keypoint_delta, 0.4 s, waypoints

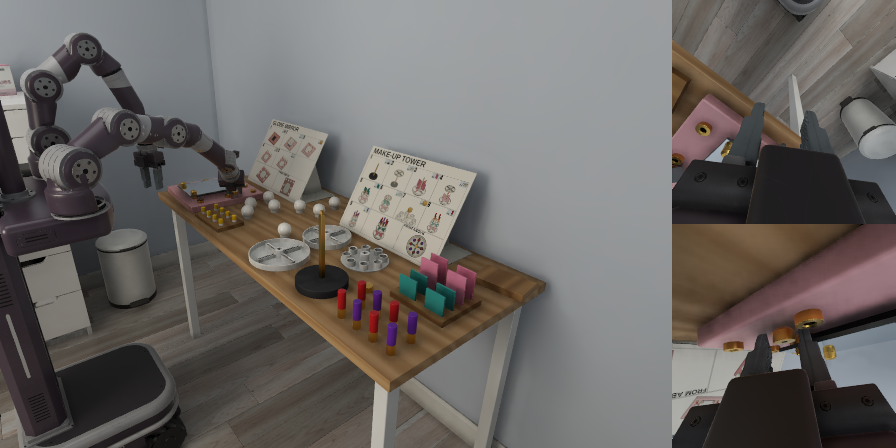R -397 552 1615, -8 71 70, -99 -1 -11, 32. L -659 490 1477, 0 100 -1, -94 0 33, 42. Base. Camera 600, 0 40 92, 100 -1 0

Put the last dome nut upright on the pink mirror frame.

R500494500467500497531500503 L500500500499500499500500501 B500500500
